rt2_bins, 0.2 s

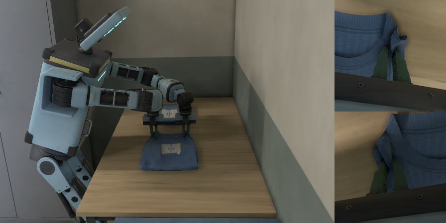R 368 158 17, 0 -1 -100, 100 -2 0, 11. L 545 171 16, 1 -2 -100, 100 -1 1, 10. Base. Camera 532 -1680 831, -4 94 -34, 100 4 -3

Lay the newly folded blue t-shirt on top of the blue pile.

0 129 128 128 128 129 128 241 127 128 129 128 128 128 240 128 128 128
